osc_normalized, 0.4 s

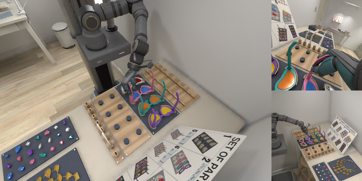R 491 4 921, 45 -3 -89, 0 -100 3, 0, tips 13 33 104, 14 43 105, 5 38 55. Base. Camera 799 -150 1434, -50 29 -82, 52 85 -2

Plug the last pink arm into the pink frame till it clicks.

[-0.003, 0.000, -0.041, 0.000, 0.000, 0.030, 1.00, 0.000, 0.000, 0.000, 0.000, 0.000, 0.000, 0.000, 0.000, -0.009, 0.000, 0.000, 0.000]
